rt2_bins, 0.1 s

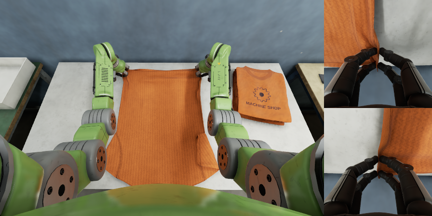R 685 -233 73, 37 6 -93, -11 99 2, 0, tips 18 -5 148, 18 10 148, -18 7 148, -18 -8 148. L 687 232 73, 37 -6 -93, 11 99 -1, 0, tips 19 8 148, 18 -8 149, -18 -10 148, -18 6 149. Base. Head 0 63. Camera 98 0 771, 45 0 -89, 0 -100 0

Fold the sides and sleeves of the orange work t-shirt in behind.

0 128 128 127 128 128 128 255 128 128 128 128 128 128 128 128 128 128 128 128 128 128 127 128 128 128 255 128 128 128 128 128 128 128 128 128 128 128 128 128 128 128 128 128
